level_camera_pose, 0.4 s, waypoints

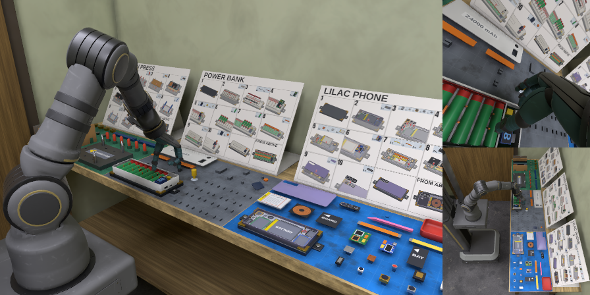R -168 440 965, -16 98 -10, 85 18 49, 50, tips 12 0 105, 15 81 106, 4 44 88. Base. Camera 494, -1 37 93, 100 2 0
R458610491484598490585518549050t500500500i500500500m500500500 B500500500

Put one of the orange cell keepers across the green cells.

R458610491484598490585518549060t500489498i498508498m501492475
